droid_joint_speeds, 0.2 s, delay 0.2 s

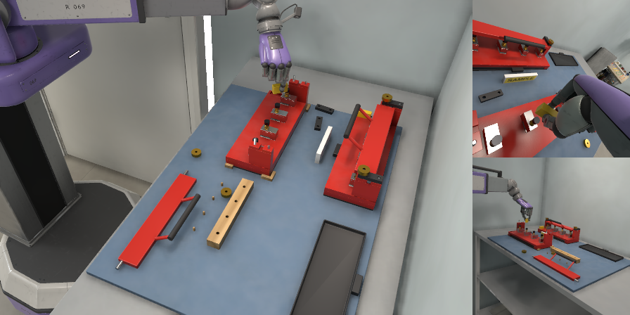R joints -34 89 181 -37 -84 86, 687 294 152, 2 0 -100, 64 -76 1, 0, tips 15 41 121, 16 65 123, 7 32 71, -8 28 64, -17 31 57. Torso joints 668. Base. Camera 1029 -627 820, -33 64 -69, 89 46 0

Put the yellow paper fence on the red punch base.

[-0.22, -0.02, 0.179, 0.27, -0.74, 1.12, 1.00, 0.000, 0.000, 0.000, 0.000, 0.000, 0.000, 0.000, 0.000, 0.000, 0.000, 0.000, 0.000, 0.000, 0.000, 0.000, 0.000, 0.000, 0.000, 0.00]
